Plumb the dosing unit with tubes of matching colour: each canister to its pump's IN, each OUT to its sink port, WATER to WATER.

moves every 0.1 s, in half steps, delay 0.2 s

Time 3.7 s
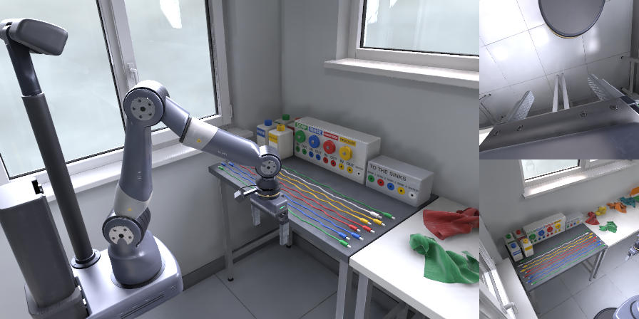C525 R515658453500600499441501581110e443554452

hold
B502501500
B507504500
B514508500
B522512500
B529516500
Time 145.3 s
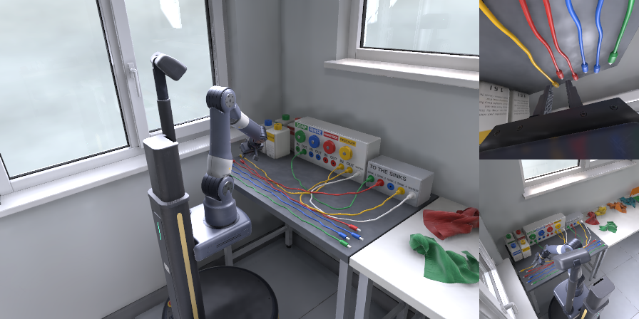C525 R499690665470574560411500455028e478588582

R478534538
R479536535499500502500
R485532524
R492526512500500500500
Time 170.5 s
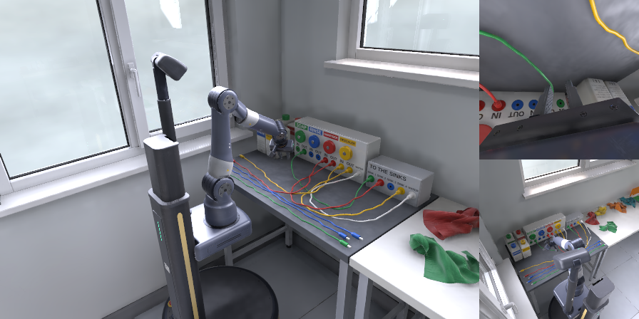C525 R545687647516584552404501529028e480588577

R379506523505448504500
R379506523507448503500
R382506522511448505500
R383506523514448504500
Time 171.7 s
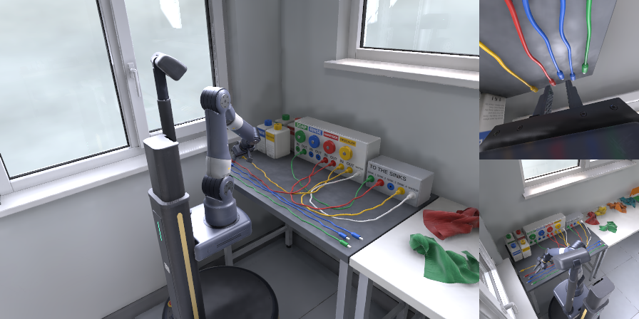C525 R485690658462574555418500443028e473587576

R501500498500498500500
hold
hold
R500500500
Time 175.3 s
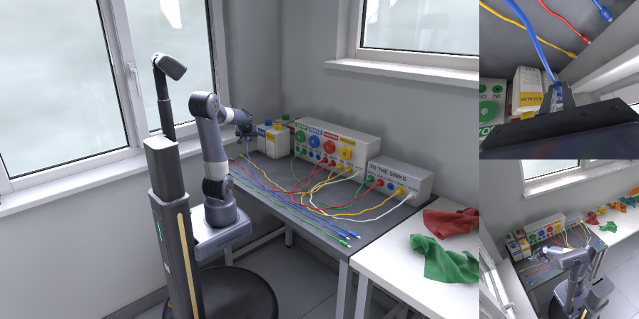C525 R507667667512574566402500518014e464587561

R620490465497550501500
R619500463499546502500
R622506462500542500500
R617512462498536499500
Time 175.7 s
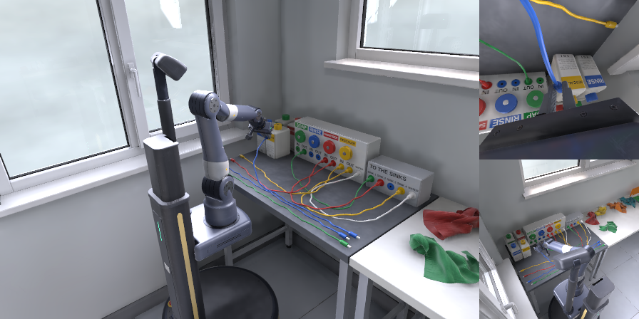C525 R532663660535574557415500553014e464587563

R615520461498532499500
R610528463500528500500
R605536465500524500500
R597548466500518500500
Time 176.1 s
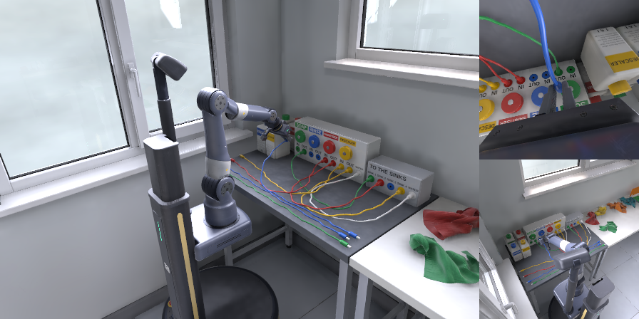C525 R557666652549574546432500573014e470587571

R586554472500512500500
R560546480498508499500
R537532486
R519518493
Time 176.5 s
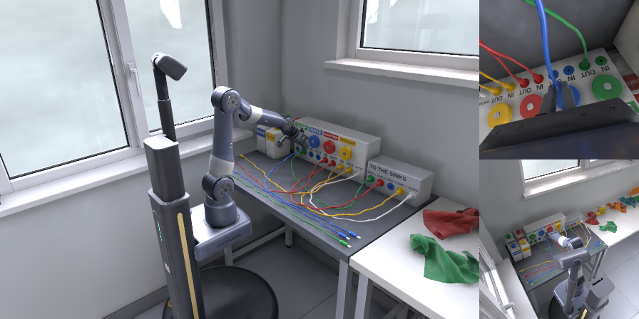C525 R577675646554574540441500581014e483589580

R508510497
hold
hold
R499500497
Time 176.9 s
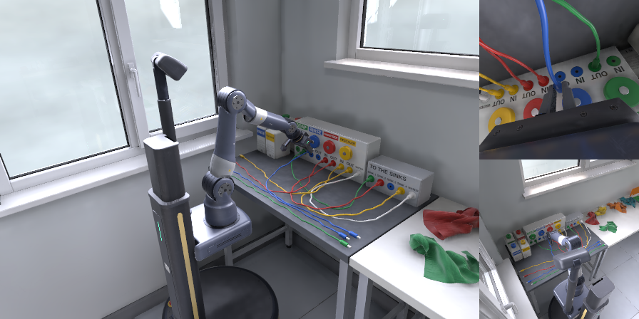C525 R581679644555574539442500581014e488590582

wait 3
R504508502
R507520503499502502500
R514536509
R518546513499502502500
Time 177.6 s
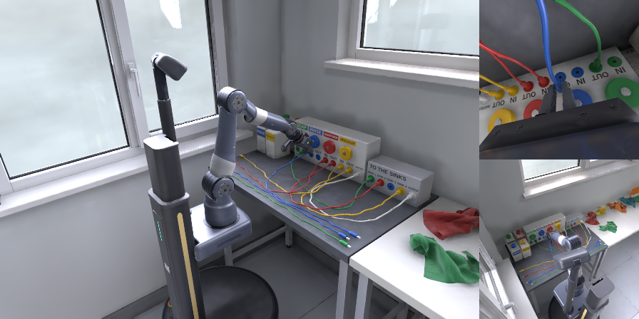C525 R581680645555574539442500581014e489590583

R518548513
R517540510499502502500
R515524509
R515512509
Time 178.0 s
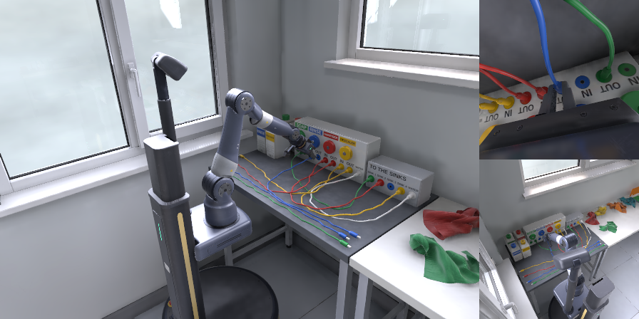C525 R585690647554575537443500582014e496593588

R512502508
R510500507501500498500
R508496506
R510496507
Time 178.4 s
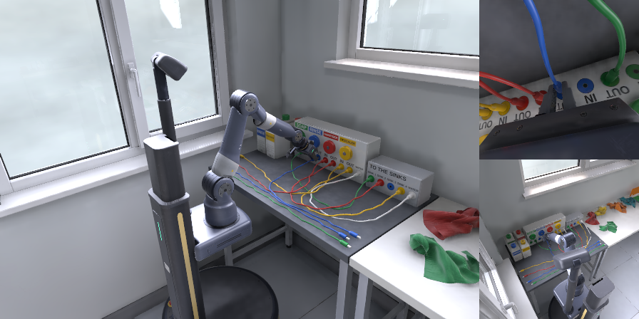C525 R588693649554576537443500582014e501595591

R512496508
hold
hold
R506496505
R504496502
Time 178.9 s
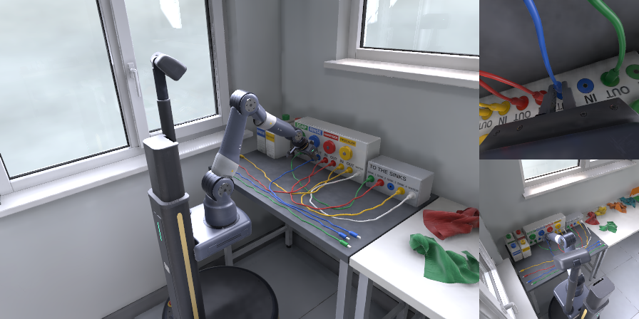C525 R588693649553577536443500582014e501596591

R502496501
R500496500501500498500
R503494504
R506496505
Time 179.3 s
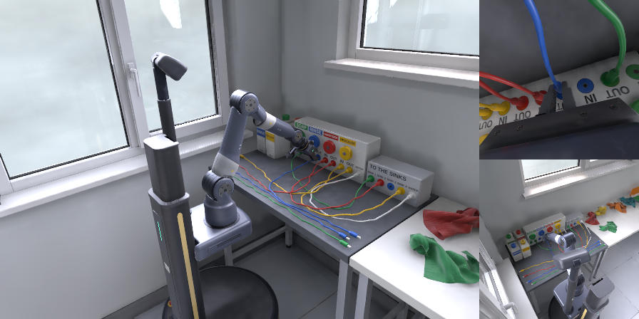C525 R588693649554576537443500582014e501596591

R510496507
R512496508
hold
hold
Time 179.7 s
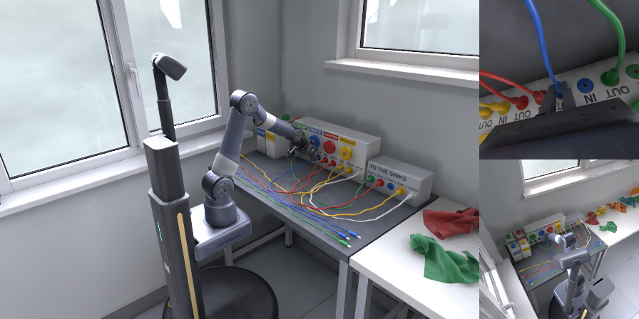C525 R588693649553577536444500583014e501596591

R506496505
R502496501
R494490495
R484482488
R476468485
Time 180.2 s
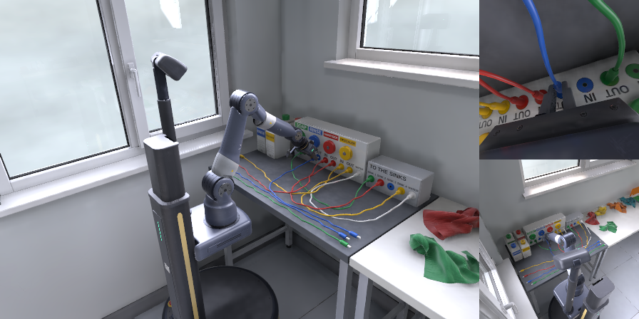C525 R588692649554576537443500582014e500595591

R474456484
R476452485
R480456486
R485468489
